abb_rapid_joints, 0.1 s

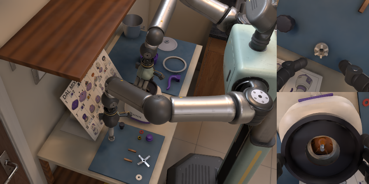R joints 113 18 -112 108 -70 15 112, 477 -58 190, 0 -1 -100, 39 92 -1, 114, tips 0 -67 146, 23 61 147, 0 65 147, -23 60 147. L joints 98 21 -120 78 -65 13 69, 606 157 80, 0 0 -100, -19 98 0, 46, tips 0 33 145, 23 -99 132, 0 -31 147, -23 -103 129. Torso joints 811. Base. Camera 427 989 1291, 5 -67 -74, -99 -13 5
T_ROB_R: MoveAbsJ [112.6,18.2,-111.8,108.3,-70.2,15.5,111.5], vmax, fine, tool0;
T_ROB_R: g_MoveTo 113.6;
T_ROB_R: Set_thumb [0.0,-66.7,145.6];
T_ROB_R: Set_index [23.0,61.2,147.1];
T_ROB_R: Set_middle [0.0,64.6,146.8];
T_ROB_R: Set_ring [-23.0,60.2,147.4];
T_ROB_L: MoveAbsJ [98.4,20.8,-119.7,77.9,-65.0,13.1,68.8], vmax, fine, tool0;
T_ROB_L: g_MoveTo 46.4;
T_ROB_L: Set_thumb [0.0,33.1,145.2];
T_ROB_L: Set_index [23.0,-99.1,132.2];
T_ROB_L: Set_middle [0.0,-31.0,146.7];
T_ROB_L: Set_ring [-23.0,-102.6,128.9];
Set_torso [810.7];
Set_base [0.0,0.0,0.0];

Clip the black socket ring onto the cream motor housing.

T_ROB_R: MoveAbsJ [112.1,18.3,-112.2,108.0,-70.0,15.0,111.0], vmax, fine, tool0;
T_ROB_R: g_MoveTo 99.1;
T_ROB_R: Set_thumb [0.0,-22.5,145.2];
T_ROB_R: Set_index [23.0,38.9,149.0];
T_ROB_R: Set_middle [0.0,37.2,148.8];
T_ROB_R: Set_ring [-23.0,37.0,148.5];
T_ROB_L: MoveAbsJ [98.4,20.8,-119.8,77.8,-65.0,13.2,68.8], vmax, fine, tool0;
T_ROB_L: g_MoveTo 46.2;
T_ROB_L: Set_thumb [0.0,33.0,145.3];
T_ROB_L: Set_index [23.0,-103.2,128.4];
T_ROB_L: Set_middle [0.0,-31.4,146.8];
T_ROB_L: Set_ring [-23.0,-102.8,128.6];
Set_base [0.0,0.1,0.0];
